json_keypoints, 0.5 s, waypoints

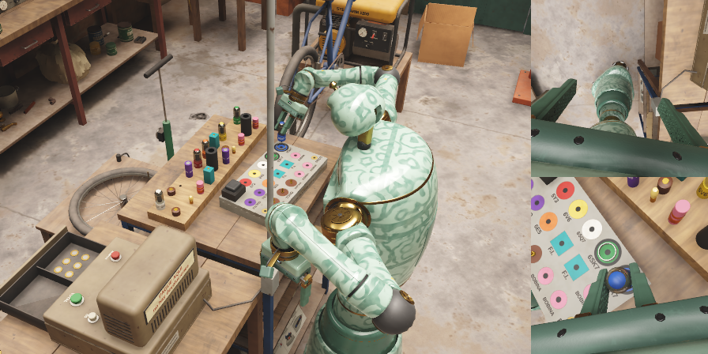R 428 -431 140, 33 44 -84, 79 -61 -1, 28. L 152 452 334, 0 -1 -100, 90 -43 0, 110. Base. Camera -83 1302 1390, 24 -73 -64, -95 -31 0
{"right": {"points": [389.0, -483.4, 240.0, 409.4, -416.4, 139.7, 447.3, -445.2, 139.5]}, "left": {"points": [152.0, 452.4, 454.0, 210.8, 423.4, 334.3, 93.7, 479.9, 333.7]}, "base": [0.0, 0.0, 0.000]}

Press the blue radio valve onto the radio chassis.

{"right": {"points": [389.8, -484.8, 201.3, 421.4, -425.5, 101.3, 438.0, -438.4, 101.2]}, "left": {"points": [152.4, 452.2, 453.7, 211.2, 423.2, 334.0, 94.1, 479.6, 333.4]}, "base": [0.3, 0.5, 0.000]}
